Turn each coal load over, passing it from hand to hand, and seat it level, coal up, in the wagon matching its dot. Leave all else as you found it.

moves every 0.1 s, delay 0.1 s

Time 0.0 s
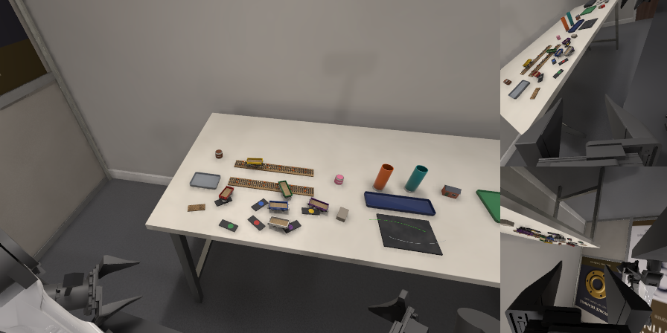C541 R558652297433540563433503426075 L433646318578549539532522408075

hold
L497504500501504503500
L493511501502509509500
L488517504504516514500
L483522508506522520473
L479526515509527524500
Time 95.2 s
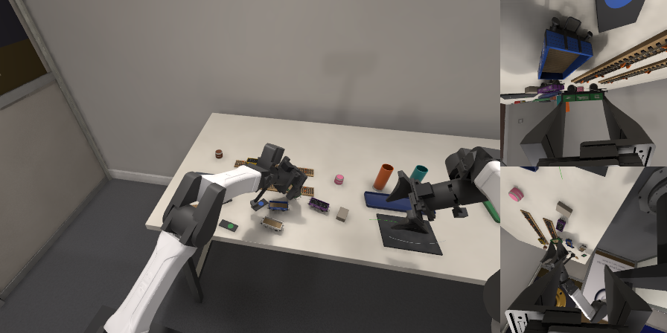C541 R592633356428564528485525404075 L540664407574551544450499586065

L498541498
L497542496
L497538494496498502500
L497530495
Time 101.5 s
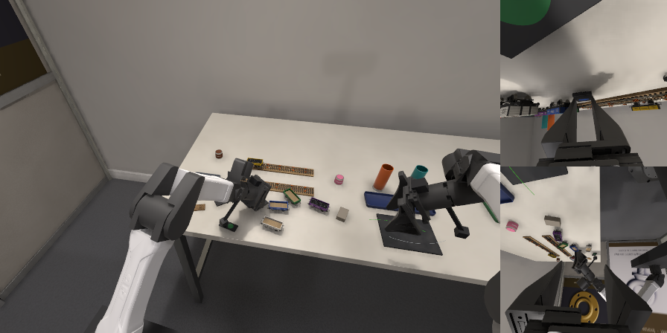C541 R589635354429563531456495410075 L510676401559563550434503575026

R485488497483520511500 L548410497509481472500
R484488497482522512500 L561413486509481466500
R483486497481523513500 L568426476506482462500
R483486497480525513500 L566440469502484460500
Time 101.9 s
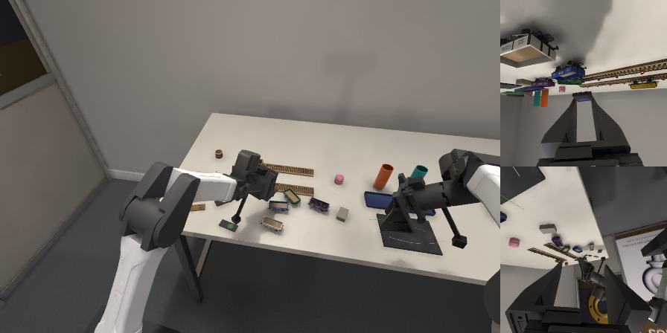C541 R587636353429563532443477421075 L521657398563548561426512566026

R483486498478527513500 L557448466498485458500
R483487499476529512500 L549445465497486456500
R482487499474531513500 L544437463497487454500
R481487500473532514500 L541429462497489453500
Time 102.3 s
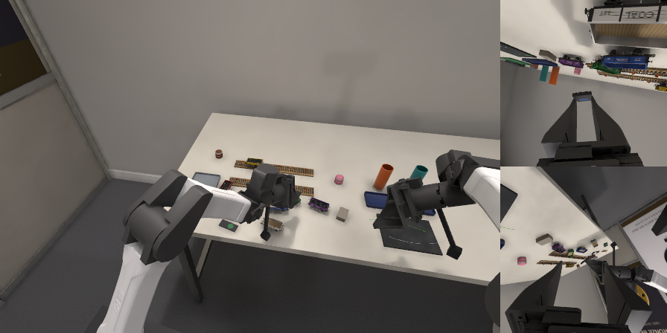C541 R583636352430563534432455442075 L537651386568533565427537557026

R480486500472533515500 L538428459497491454500
R479484501471534516500 L533432457497494457500
R479482504470535517500 L524442461497496464500
R478481506470536518500 L515451468497497470500
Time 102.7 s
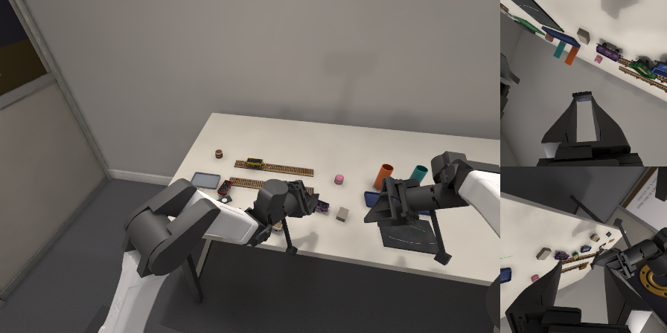C541 R578635351430562536429434476075 L549641373572513568441563551026

R479480509470536518500 L507457479498497476500
R480481510470536519500 L502461488499497480500
R481481512470535519500 L499467494500497486500
R482482513471534519500 L498473498502498491500
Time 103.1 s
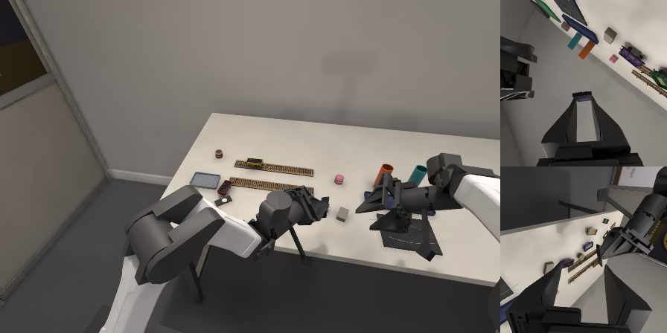C541 R573633352431561538440422517075 L552636366573503568452574547026

R483483514472533519500 L497478498
R484483515473532518500
R486482515474530518500 L498483498502499496500
R488481515476529517500
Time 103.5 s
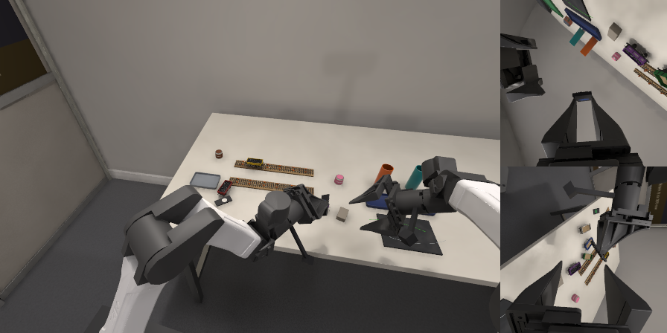C541 R568631355431560540467424556075 L552634366572501569454575547026

R489481515478527516500
R490483514479525515500
R491484513480524514500
R493486513481523514500
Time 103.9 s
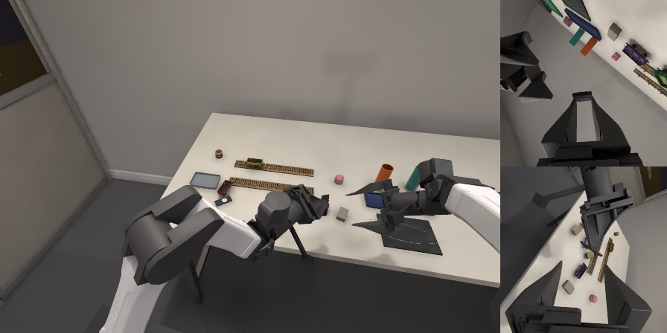C541 R565629357431559542488434574075 L552634366572501569454575547026

R494487511482521513500
R495487510484519512500
R495488509487517510500
R495489507490514508500
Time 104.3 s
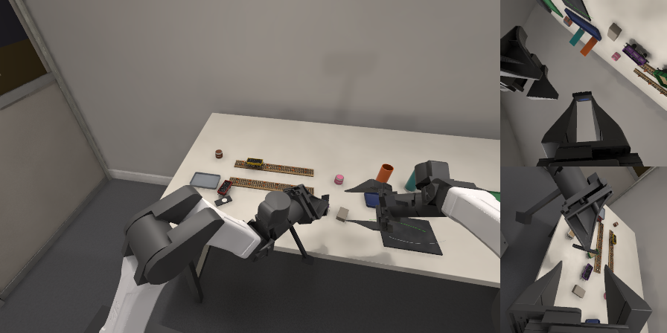C541 R564629360431558543509448585075 L552634366572501569454575547026

R496489506492511506500
R498489505495509504500
R499490504
R499491501500504500500
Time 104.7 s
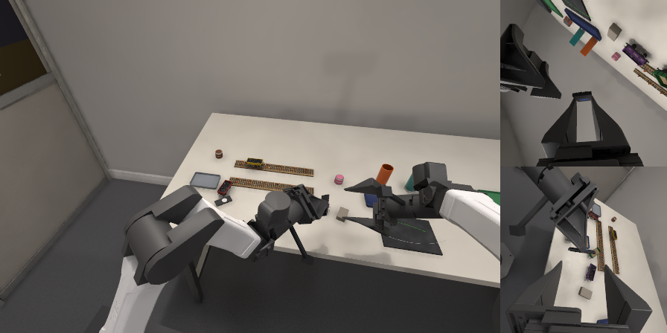C541 R563628362431557544521458588075 L552634366572501569454575547026

R499492500502502498500
hold
hold
R494509505500501498500
R489525509498502498500
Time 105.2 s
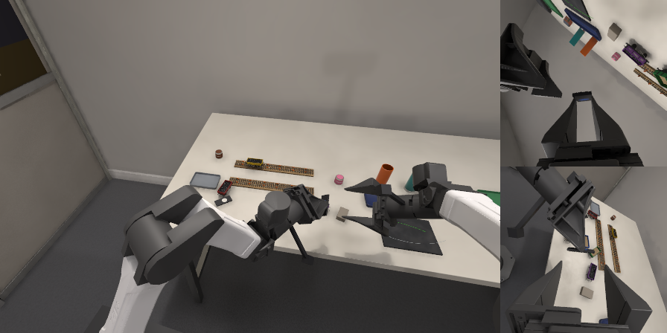C541 R563628362431558544523459588075 L552634366572501569454575547026

R483534511497502499500
R479540511495501499500
R480541510
R483536509
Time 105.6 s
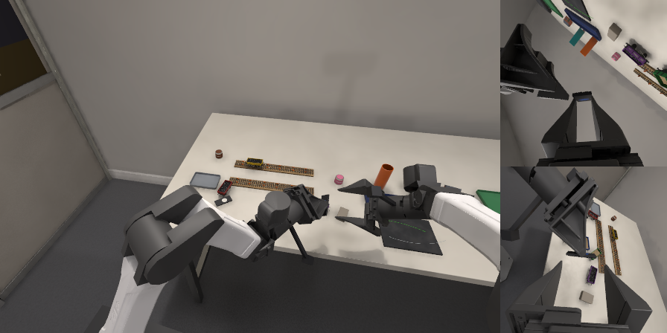C541 R558632363431558544522459589075 L552634366572501569454575547026

R488528508
R491521507
R494517506498502499500
R496517505
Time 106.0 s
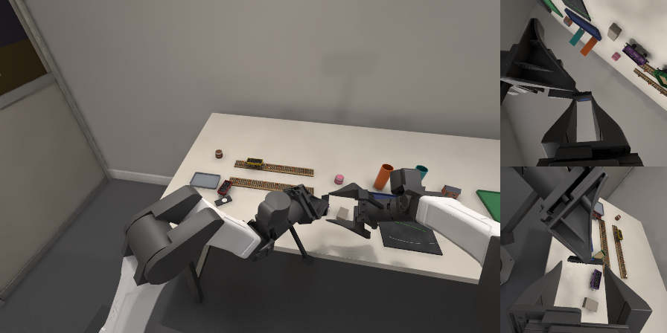C541 R554637365431559543522460589075 L552634366572501569454575547026

R497518503
R498518502496501499500
hold
hold
